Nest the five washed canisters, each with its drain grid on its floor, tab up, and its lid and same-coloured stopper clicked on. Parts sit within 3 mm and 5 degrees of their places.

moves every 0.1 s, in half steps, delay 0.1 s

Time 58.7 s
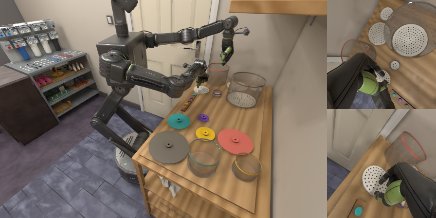C538 R561638491500600500550500586010t515529624i516564625m506544574r490540566l478539560e509590406 L591594482460586468434448446003t515466624i516440626m507457574r490460566l478461559e536563531

hold
hold
R501516493
R506534489
R504544490
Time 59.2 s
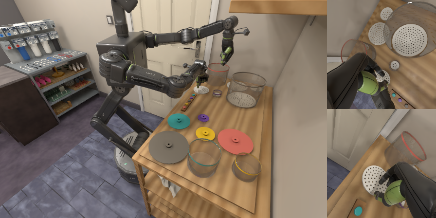C538 R561639490500600500550500586010t515529624i516564625m506544574r490540566l478539560e508590406 L591594482460586468434448446003t515466624i516440626m507457574r490460566l478461559e536563531

R501542493
R499532496500500500500
R499520499
R497508500
hold
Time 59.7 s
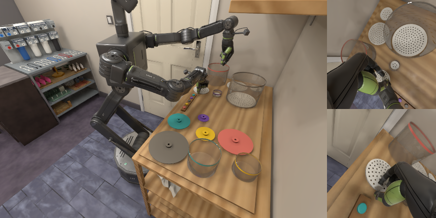C538 R562649489500600500550500586010t515529624i516564625m506544574r490540566l478539560e507595407 L591594482460586468434448446003t515466624i516440626m507457574r490460566l478461559e536563531

hold
hold
R499500499
R499504499
R496506499
R496506499
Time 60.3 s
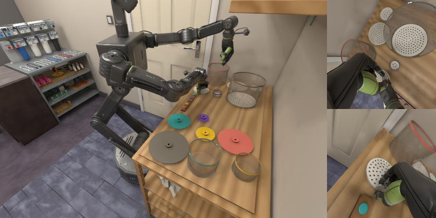C538 R562651489500600500550500586010t515529624i516564625m506544574r490540566l478539560e506596407 L591594482460586468434448446003t515466624i516440626m507457574r490460566l478461559e536563531

R497498497
Ri499501501
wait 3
R499498499
R499494499t500504500i501495500
R496482499
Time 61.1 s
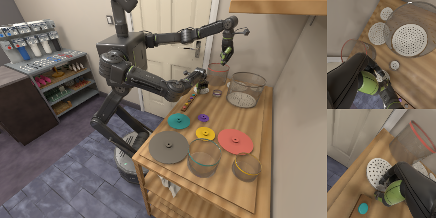C538 R562650489500600500550500586010t515529624i515564626m506544574r490540566l478539560e506596407 L591594482460586468434448446003t515466624i516440626m507457574r490460566l478461559e536563530

R496474499t500504500i501494500
Rt500504500i501494500
Ri501494500
Rt500504500i501494499
Rt500504500i500495499
